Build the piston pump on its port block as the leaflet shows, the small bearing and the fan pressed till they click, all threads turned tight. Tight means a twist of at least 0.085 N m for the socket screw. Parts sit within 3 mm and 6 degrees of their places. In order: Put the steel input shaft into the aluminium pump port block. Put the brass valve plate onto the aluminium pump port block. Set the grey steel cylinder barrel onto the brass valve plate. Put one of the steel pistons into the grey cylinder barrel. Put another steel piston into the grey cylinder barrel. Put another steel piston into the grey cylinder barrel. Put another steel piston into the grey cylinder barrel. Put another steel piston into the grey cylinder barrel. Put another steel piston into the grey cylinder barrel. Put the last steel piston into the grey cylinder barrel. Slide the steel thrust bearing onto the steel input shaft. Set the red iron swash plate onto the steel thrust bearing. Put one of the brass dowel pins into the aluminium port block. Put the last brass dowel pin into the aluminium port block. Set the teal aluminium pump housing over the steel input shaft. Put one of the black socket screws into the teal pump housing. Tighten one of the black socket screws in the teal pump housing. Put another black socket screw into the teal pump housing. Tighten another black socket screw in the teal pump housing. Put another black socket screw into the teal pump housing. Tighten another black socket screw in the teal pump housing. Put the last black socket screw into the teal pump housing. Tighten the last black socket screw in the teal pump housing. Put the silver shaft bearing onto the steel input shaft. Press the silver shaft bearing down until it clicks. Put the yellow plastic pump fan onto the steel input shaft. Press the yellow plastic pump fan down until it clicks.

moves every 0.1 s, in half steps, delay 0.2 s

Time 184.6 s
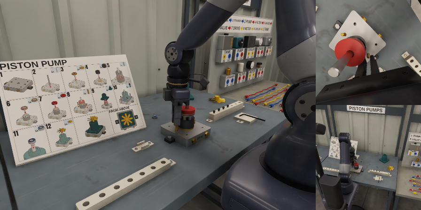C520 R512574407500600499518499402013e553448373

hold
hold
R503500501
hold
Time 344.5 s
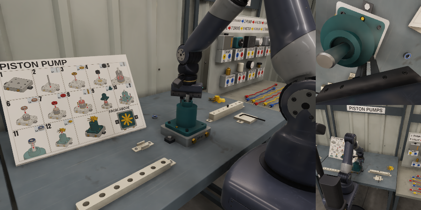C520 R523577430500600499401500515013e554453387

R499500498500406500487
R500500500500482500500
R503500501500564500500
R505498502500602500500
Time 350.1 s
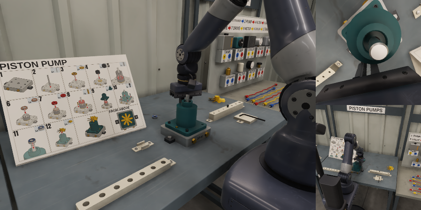C520 R522577430500600499410500456013e554453386

R505500502500600500500
R505500502500608500500
R507500501500610500500
R506500499500610500500
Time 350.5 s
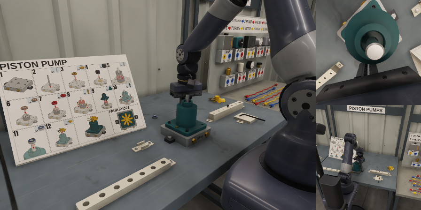C520 R522577430500600499402500479008e554453387

R506500499500608500500
R505500497499592498510
R503500501499518498505
R499500503500436500500
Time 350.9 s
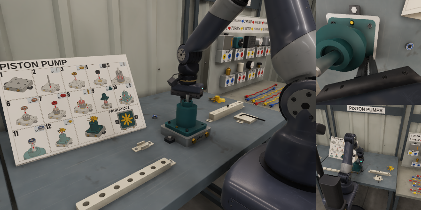C520 R523577430500600499424500565009e554452386

R498500501501398502500
R497500499501390502500
R497498499500390500500
R497498499502392499500
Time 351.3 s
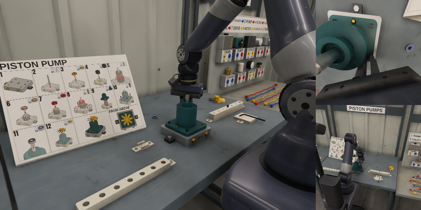C520 R523577430500600499403500525013e554453387

R497500499500392500500
R497500499500408500487
R500498500500482500500
R504498500500564500500
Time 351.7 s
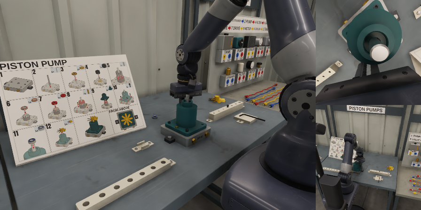C520 R522577430500600499410500456013e554453387

R507498501500602500500
R506498499500608500500
R506498499500608500500
R505498497500610500500
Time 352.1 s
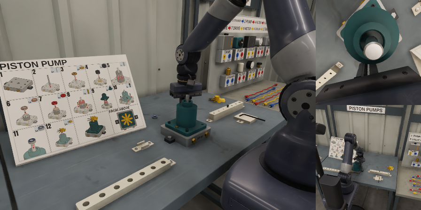C520 R522577430500600499402500480008e554453387

R505498497500610500500
R505498497500592500510
R502498499500518500505
R500498500500436500500
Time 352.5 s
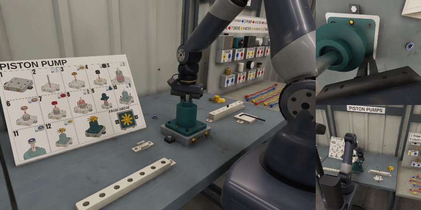C520 R523577430500600499424501565008e554452387

R498498501500398500500
R496500502500390500500
R496500500500392500500
R497500499500392500500
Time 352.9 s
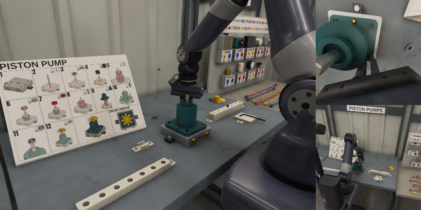C520 R523577430500600499403501525013e554453387

R499498498500390500500
R499498498500406500487
R500498500500484500500
R503500501500564500500
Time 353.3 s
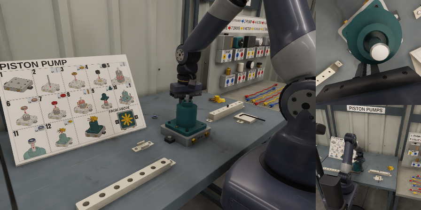C520 R522577430500600499411500455013e554453387

R505500502500602500500
R507500501500610500500
R506500499500608500500
R506500499500606500500
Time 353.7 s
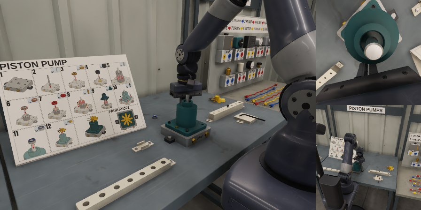C520 R522577430501600499402500480007e554453387

R506500499500610500500
R505500497500596500510
R502500499500520500506
R499500503500436500500
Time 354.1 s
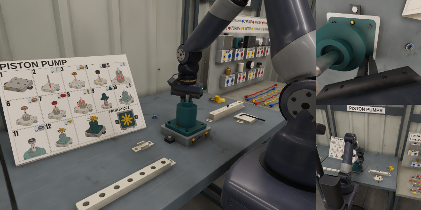C520 R523577430500600499418501557007e554452387

R498500501500398500500
R498498501500394500500
R497498499500392500500
R497500499501392502500
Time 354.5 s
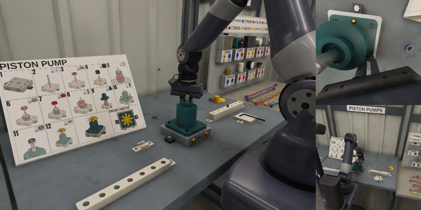C520 R523577430500600499406501535013e554453387

R497500499501392502500
R497498499500406500486
R499498498500482500500
R504500500500564500500
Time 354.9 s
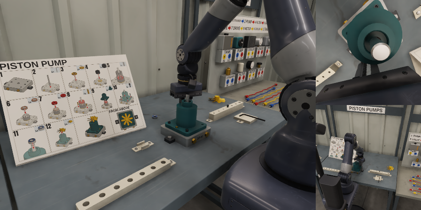C520 R522577430500600499410499456013e554453387

R507500501500602500500
R506500499500608500500
R506500499500610500500
R506500499500610500500
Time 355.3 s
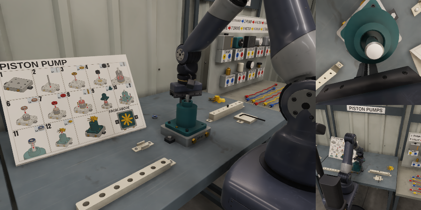C520 R522577430500600499402500479008e554453387

R505500497500608500500
R505500497500600500500
R504500498500562500500
R504500498500524500500
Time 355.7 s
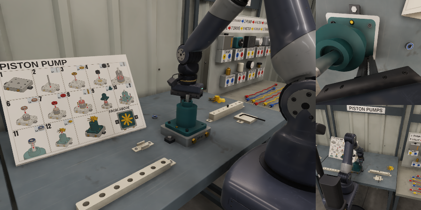C520 R523577430500600499418501558008e554452386

R502500499
hold
R502500499500494500510
R500500500500456500506
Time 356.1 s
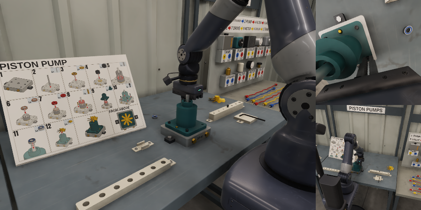C520 R524577430500600499437501578008e555452386

R499500503500414500500
R496498502500396500500
R496498502500394500500
R497500499500392500500
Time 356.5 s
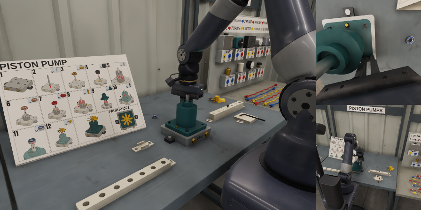C520 R523577430500600499410501544014e554452386

R497500499500392500500
R497498499500392500500
R499498498500406500486
R502500499500482500500
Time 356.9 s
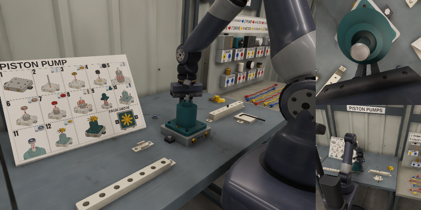C520 R522577430500600499406500465014e554453387

R503500501500564500500
R505500502500602500500
R507500501500608500500
R506500499500610500500
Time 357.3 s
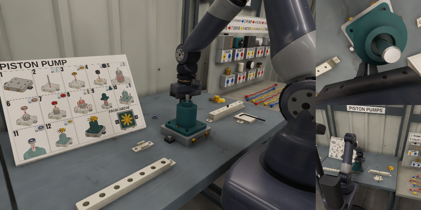C520 R522577430500600499408500460008e554453387

R506500499500610500500
R505500497500610500500
R505500497500594500510
R502500499500518500506
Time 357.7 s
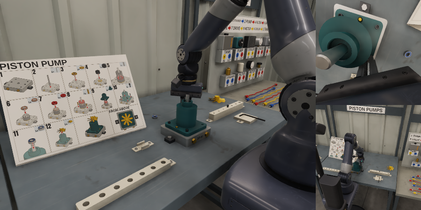C520 R523577430500600499413501549008e554452386

R500500500500436500500
R496500502500398500500
R496498502500392500500
R497498499500392500500
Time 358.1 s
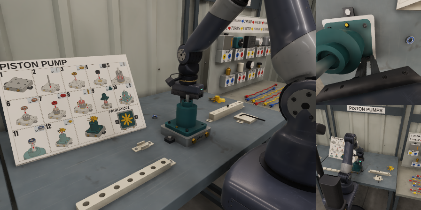C520 R523577430500600499415501553014e554452386

R497498499500392500500
R497500499500392500500
R497500499500398500500
R499500498500438500500
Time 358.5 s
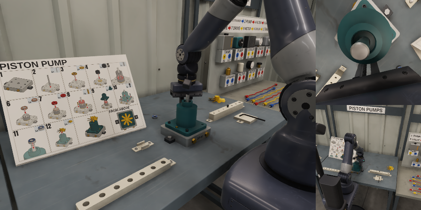C520 R523577430500600499403500475014e554453387

R501498497500478500500
hold
R502500499500500500486
hold
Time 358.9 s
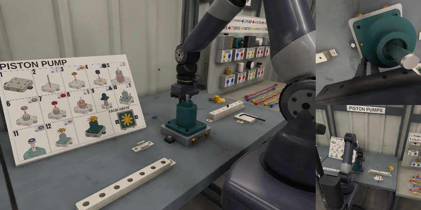C520 R522577430501600499427500432014e554453386

hold
hold
R503498501501508502500
R503498501501546502500
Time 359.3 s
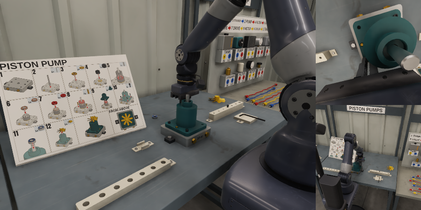C520 R522577430501600499427500432009e553453387

R504498503500586500500
R505498502500606500500
R505498502500608500500
R506500499500612500500
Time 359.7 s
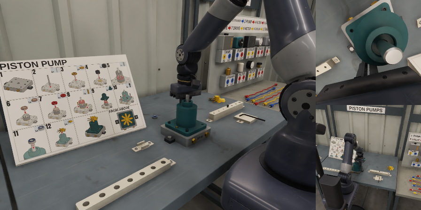C520 R522577430500600499405500469008e554453387

R506500499500610500500
R505500497500610500500
R505500497500602500500
R504500498500562500500
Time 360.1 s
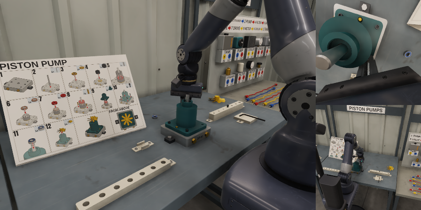C520 R523577430500600499408500540008e554452386

R502500499500524500500
hold
hold
hold
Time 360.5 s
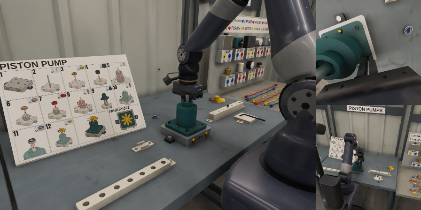C520 R524577430500600499437501578008e554452386

hold
hold
R500502500
hold
hold
R500502500500500500510
R500502500500500500506
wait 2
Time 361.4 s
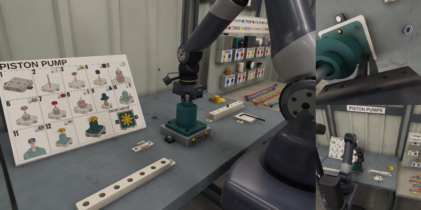C520 R524577430500600499437501578016e554453387

R502486499
R502464499
R512448505500500500506
R529446517
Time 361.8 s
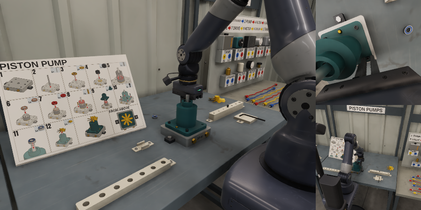C520 R524576430500600499437501578014e555452386

R550458533
R570474548500498500500
R586482558500496500500
R595484562500496500500
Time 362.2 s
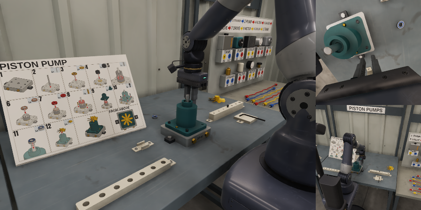C520 R529566434500600499437501578020e561449382

R599488565500496500500
R599492565500496500500
R600500567501496497500
R600512567501496497500
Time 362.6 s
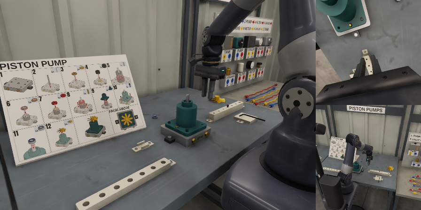C520 R549563447499600499435500576020e569449386

R587520560
R570524548502498499500
R550522533502498499500
R529516517
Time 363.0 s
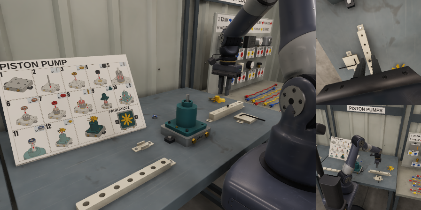C520 R570565461499600498433501574020e576453395

R512512507
R504512503
R500512500
R499512498
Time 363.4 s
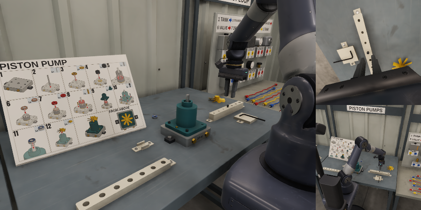C520 R577569466500600499432500574020e579456401

R499512498
R499512498
R501512497
R502512499
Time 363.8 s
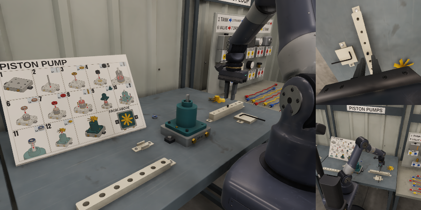C520 R577572466500600499432500574020e578457403

R500514500
R499520498
R501526497
R502528499
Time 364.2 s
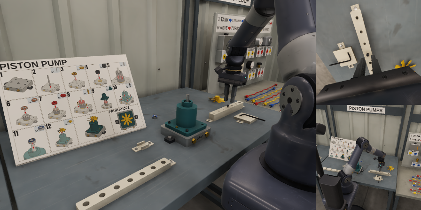C520 R577575466500600499432500574020e578459405

R500520500
hold
R499500498500500500480
hold
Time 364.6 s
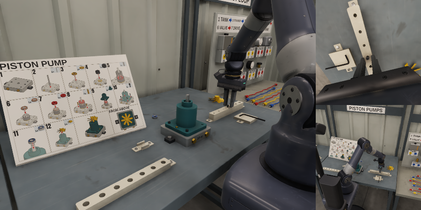C520 R577580466500600499433501574020e578461407

hold
hold
hold
hold
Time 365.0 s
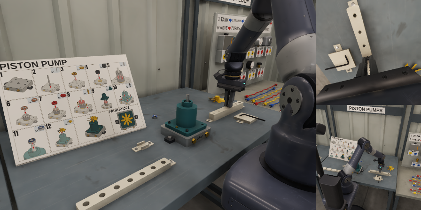C520 R577580466500600499433501574009e578461407

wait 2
R502476499
R501452497
R497438495
R492440488
R479456470
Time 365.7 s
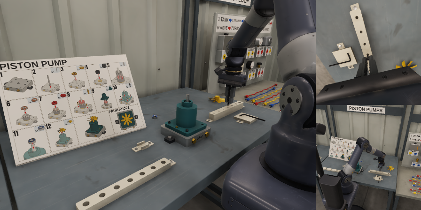C520 R577572466500600499433500574009e578457402

R461478448
R445498429
R433508415
R429510406
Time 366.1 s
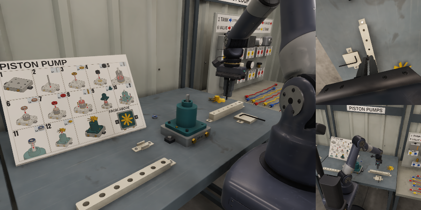C520 R571566458500600499432500574009e577453395

R427510402
R425510401
R426510405
R430510407
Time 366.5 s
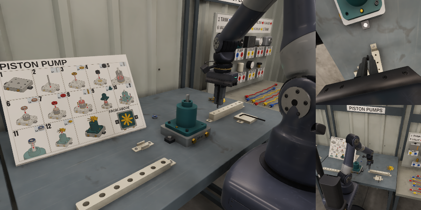C520 R553569435501600500433501574009e570447381

R436510416
R450508435
R467504456
R483502479
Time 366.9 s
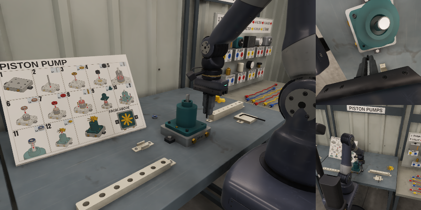C520 R539571417501600500432501574009e566445372

hold
hold
hold
hold
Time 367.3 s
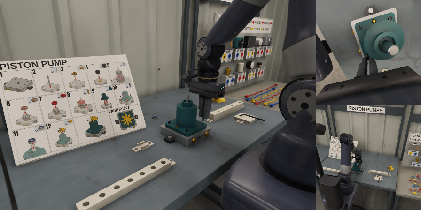C520 R537571414500600499433501574009e566445372

R500510500
R500520500
R500522500
R502516499
R502510499
